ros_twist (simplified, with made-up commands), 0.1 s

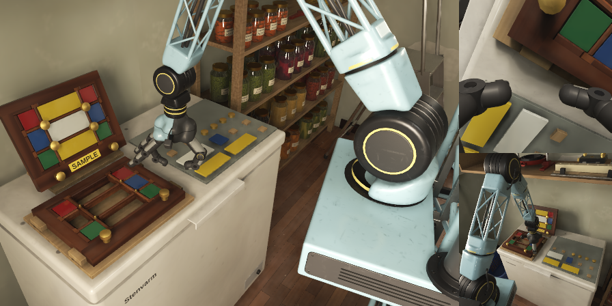R 599 -101 945, 3 1 -100, 97 23 3, 47, tips 0 -36 158, 30 122 160, 0 34 161, -30 124 157. Base. Camera 141 690 1649, 28 -76 -58, -93 -37 4

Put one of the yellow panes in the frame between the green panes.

twist: {linear: {x: -0.092, y: -0.254, z: -0.027}, angular: {x: 0.02, y: 0.00, z: -1.15}}
gripper: {position: 0.047}
thumb: {thumb_x: 0.000, thumb_y: 0.000, thumb_z: 0.000}
index: {index_x: 0.000, index_y: 0.000, index_z: 0.000}
middle: {middle_x: 0.000, middle_y: 0.000, middle_z: 0.000}
ring: {ring_x: 0.000, ring_y: 0.000, ring_z: 0.000}
cmd_vel: {linear: {x: 0.000, y: 0.000}, angular: {z: 0.00}}
